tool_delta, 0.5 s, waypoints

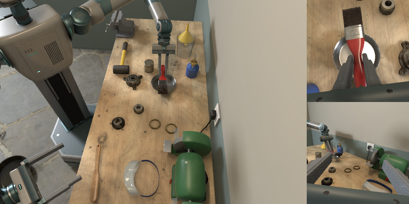R -297 729 259, 80 7 60, 59 10 -80, 128. L 52 935 867, -2 88 -47, -100 0 3, 23. Camera 1034, 0 82 58, 100 0 0

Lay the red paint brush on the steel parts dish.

R500500500500500500500 L481492491500500500477
